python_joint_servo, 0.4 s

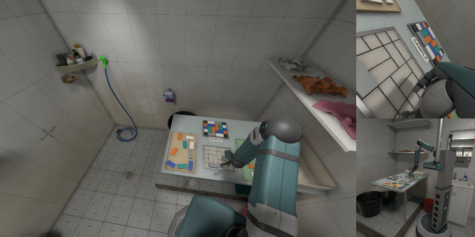R joints -9 55 122 -31 -22, 504 75 917, 1 -23 -97, 89 45 -10, 28, tips 15 17 125, 15 77 125, 6 43 74. Torso joints 840. Base. Camera 8 213 1790, 58 34 -74, 50 -86 0
arm.servo_j([-0.164, 0.962, 2.134, -0.536, -0.389])
arm.gripper.move(0.028)
arm.move_thumb(0.015, 0.017, 0.125)
arm.move_index(0.015, 0.077, 0.125)
arm.move_middle(0.006, 0.043, 0.074)
torso.move(0.840)
base.move(0.000, 0.000, 0.000)

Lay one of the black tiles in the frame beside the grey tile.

arm.servo_j([0.008, 0.998, 2.007, -0.507, -0.483])
arm.move_thumb(0.015, 0.018, 0.124)
